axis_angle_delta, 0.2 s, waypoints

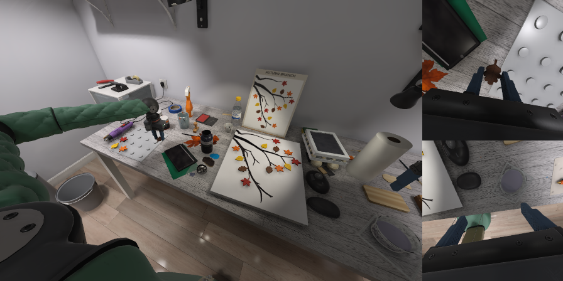R 523 -423 1041, 0 0 -100, 0 -100 0, 110. L 659 561 833, 1 0 -100, -12 99 0, 35. Base. Head 21 41. Camera 137 31 1398, 71 27 -66, 35 -93 0

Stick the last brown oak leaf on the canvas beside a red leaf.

right position: 0.1 0.0 0.0
left position: -1.3 -5.0 0.9; rotation: -0.04 0.11 0.99 5.0; gripper: 2.5
base: 0.0 0.0 0.0
